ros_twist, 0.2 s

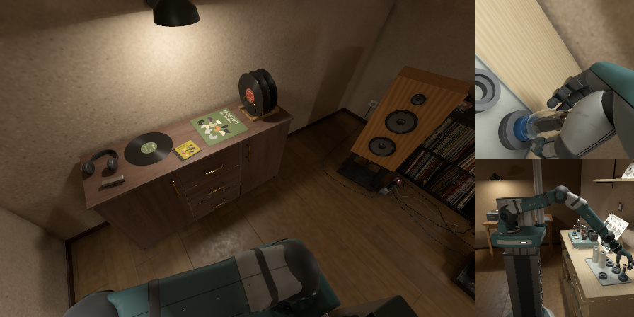R 111 707 904, 20 4 -98, -19 98 0, 43, tips 15 18 124, 21 76 125, 4 76 125. Base. Camera 12 143 1704, 61 -26 -75, -39 -92 0

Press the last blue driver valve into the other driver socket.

twist: {linear: {x: 0.001, y: 0.002, z: -0.024}, angular: {x: 0.00, y: 0.00, z: 0.00}}
gripper: {position: 0.035}
thumb: {thumb_x: 0.000, thumb_y: 0.005, thumb_z: 0.000}
index: {index_x: 0.000, index_y: -0.011, index_z: 0.000}
middle: {middle_x: 0.000, middle_y: -0.006, middle_z: 0.003}
cmd_vel: {linear: {x: 0.000, y: 0.000}, angular: {z: 0.00}}
